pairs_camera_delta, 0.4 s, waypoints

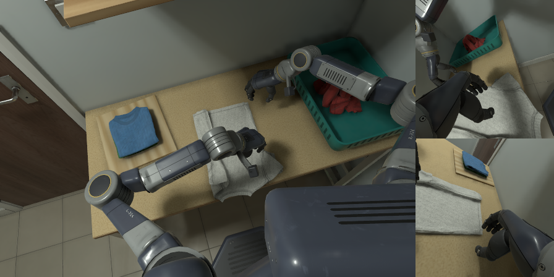R 195 -150 947, 9 46 88, -96 -19 20, 44, tips 15 17 124, 21 76 125, 4 76 125, -13 77 122, -28 79 109. L 143 52 834, 9 46 88, -78 58 -23, 45, tips 15 -16 124, 21 -77 125, 4 -77 125, -12 -77 122, -27 -79 109. Base. Camera 1687, -9 -46 -88

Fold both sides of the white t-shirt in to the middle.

R: position x=-34 y=-4 z=+41 rotation rx=+0.2 ry=-2.5 rz=-3.3 grip=-1 thumb thumb_x=+0 thumb_y=+1 thumb_z=+0 index index_x=+0 index_y=+0 index_z=+0 middle middle_x=+0 middle_y=+0 middle_z=+0 little little_x=+0 little_y=+0 little_z=+0 | L: position x=+82 y=+21 z=+23 rotation rx=-0.4 ry=+1.8 rz=+5.5 grip=+1 thumb thumb_x=+0 thumb_y=+0 thumb_z=+0 index index_x=+0 index_y=+0 index_z=+0 middle middle_x=+0 middle_y=+0 middle_z=+0 ring ring_x=+0 ring_y=+1 ring_z=+0 little little_x=+0 little_y=+1 little_z=+0
